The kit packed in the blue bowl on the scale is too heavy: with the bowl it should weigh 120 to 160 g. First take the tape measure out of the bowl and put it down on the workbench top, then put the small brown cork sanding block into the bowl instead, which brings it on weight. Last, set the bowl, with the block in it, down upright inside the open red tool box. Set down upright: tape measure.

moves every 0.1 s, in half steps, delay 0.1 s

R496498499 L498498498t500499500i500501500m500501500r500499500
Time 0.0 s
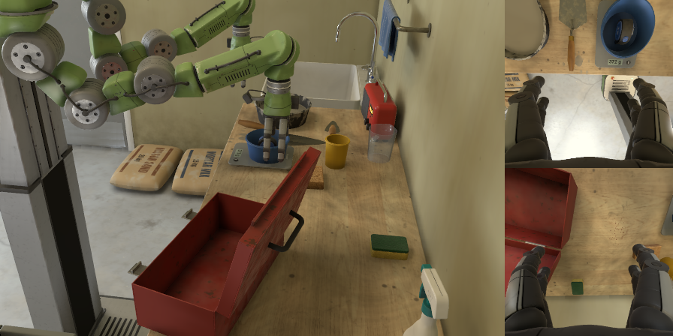C530 R516649543500600500514500599126t518426647i518574647m482574647r482426647e440603535 L490649674500600500486500401126t518574647i518426647m482426647r482574647e424614643

R488500488500502500500 L510502498t500494500i500506500m500506500r500494500
R475502471e484522486 L530510497500500502500t500488500i500512500m500512500r500488500e515500504
R458504450500506500500e466528477 L555516487499498504500t500489500i500512500m500512500r500488500e550496508
R440506430500508500500e452528467 L579518473499498504500t500491500i500511500m500511500r500489500e572488507
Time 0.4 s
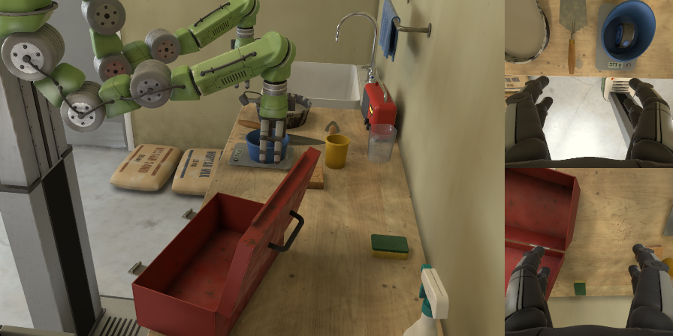C530 R513649540500600500515500599126t518426647i518574647m482574647r482426647e438605534 L494651674499600500486500401114t518565647i518435647m482435647r482565647e427613643

R432508416500510500500e443524462 L578508445500498502500t500494500i500511500m500511500r500489500e563480490
R428508404500512502500 L559494412500496500500t500495500i500511500m500511500r500489500e542478469
R431506397500514502500 L536492393502496498500t500495500i500511500m500511500r500489500e520490458
R437504393500514502500 L519498392501496494500t500493500i500511500m500511500r500489500e507508454
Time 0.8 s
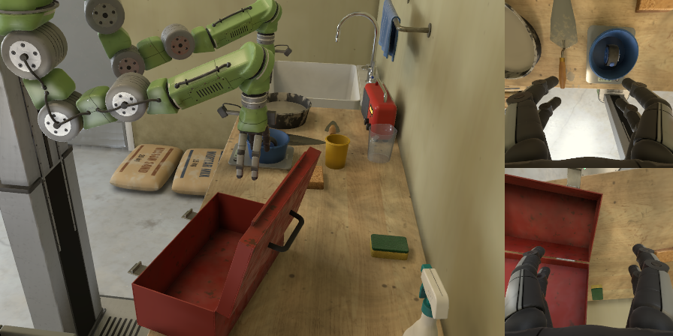C530 R499651522501600500523500597126t518426647i518574647m482574647r482426647e425610526 L509652660496600499489498401093t518557647i518448647m482448647r482552647e439609641

R444500389500516502500e467510461 L511504413501498494500t500492500i500511500m500511500r500489500e498512464
R452500388498518502500e478508461 L509514442501498494500t500491500i500511500m500511500r500489500e500514476
R456500389498518502500 L507514469t500491500i500505500m500505500r500495500e502512486
R457498391498520502500 L504506489t500491500i500505500m500505500r500495500e503506495
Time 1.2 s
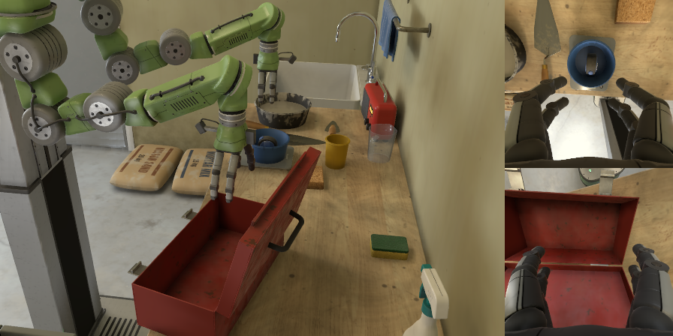C530 R489651501501600501533499594126t518426647i518574647m482574647r482426647e417613518 L512654645499600500491500400073t518548647i518459647m482459647r482541647e439611633

R455494392498522500500 Lt500492500
R451492392498524500500e489506457 Lt500498499i500507499m500507499r500493499e504498501
R445490393500524500500 Lt500487498i500523495m500523495r500477495
R443490394500526500500 Lt500497500i500503500m500503500r500497500
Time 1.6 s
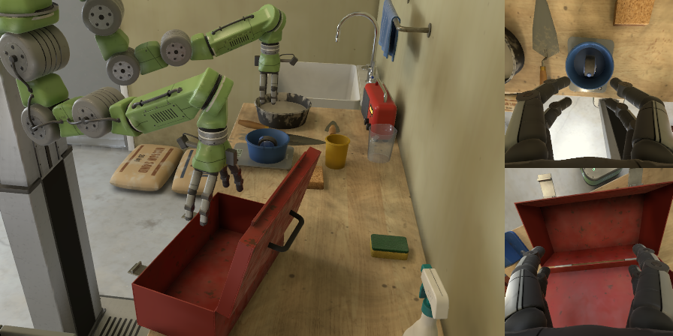C530 R478650475500600500550500587126t518426647i518574647m482574647r482426647e413613509 L513655643500600500491500400057t518539646i518466646m482466646r482534646e439611633

R441486396498526500500 Li500494501m500494501r500506501
R438484400498524502500
R436480405498522502500
R435478407498522500500
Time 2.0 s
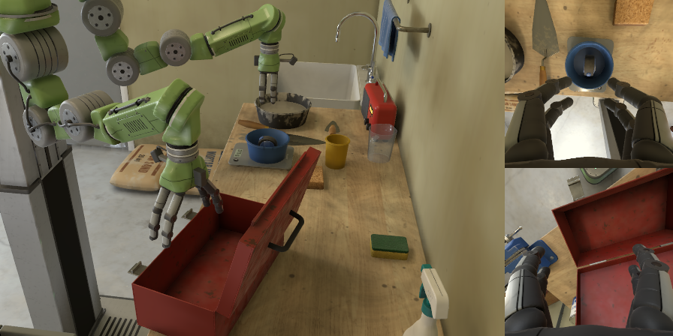C530 R467648455500600501563499577126t518426647i518574647m482574647r482426647e410611500 L513655643500600500491500400053t518535647i518467647m482467647r482533647e439611633

R433476411498522500500
R437476419498520500500
R447480435498516500500
R463486455500512500500
